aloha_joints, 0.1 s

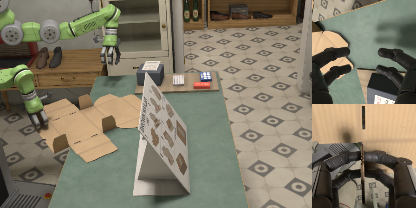R joints -21 -62 86 69 37 -106 97, 345 -79 8, 8 9 -99, 74 -67 0, 0, tips 19 -9 130, 18 5 129, -18 5 130, -18 -9 130. L joints 27 12 60 34 83 -152 -47, 535 340 120, -1 -34 -94, 1 94 -34, 46, tips 18 31 131, 18 -31 131, -18 -31 131, -18 32 131. Torso joints 765. Base. Camera 1275 -1447 949, -24 84 -49, 97 24 -6
[0.464, 0.203, 1.051, 0.594, 1.441, -2.645, -0.825, 0.37, 0.018, 0.031, 0.131, 0.018, -0.031, 0.131, -0.018, -0.031, 0.131, -0.018, 0.032, 0.131, -0.375, -1.074, 1.508, 1.203, 0.641, -1.858, 1.697, 0.00, 0.019, -0.009, 0.130, 0.018, 0.005, 0.129, -0.018, 0.005, 0.130, -0.018, -0.009, 0.130, 0.765, 0.000, 0.000, 0.000]

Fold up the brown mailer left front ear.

[0.464, 0.203, 1.051, 0.594, 1.441, -2.645, -0.825, 0.37, 0.018, 0.031, 0.131, 0.018, -0.032, 0.131, -0.018, -0.031, 0.130, -0.018, 0.032, 0.131, -0.371, -1.082, 1.507, 1.213, 0.642, -1.854, 1.689, 0.00, 0.019, 0.003, 0.122, 0.017, -0.013, 0.116, -0.019, -0.017, 0.112, -0.019, 0.012, 0.115, 0.765, 0.000, 0.000, 0.000]
